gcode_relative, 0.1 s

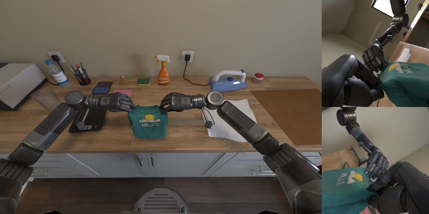R 442 -14 1050, 29 67 -68, -27 74 61, 0, tips 17 39 125, 27 52 126, 5 51 127, -13 47 122, -28 49 109. L 442 140 1050, 29 -67 -68, 27 74 -62, 0, tips 16 -38 126, 23 -53 126, 4 -53 126, -12 -47 121, -28 -49 110. Base. Head 0 48. Camera 71 1 1481, 67 0 -74, 0 -100 0

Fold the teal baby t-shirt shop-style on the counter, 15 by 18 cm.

T1 G91 G1 X-0.9 Y-0.5 Z0.0
T2 G91 G1 X0.0 Y0.0 Z0.0 A-0.4 B0.2 C-0.1 S0.0
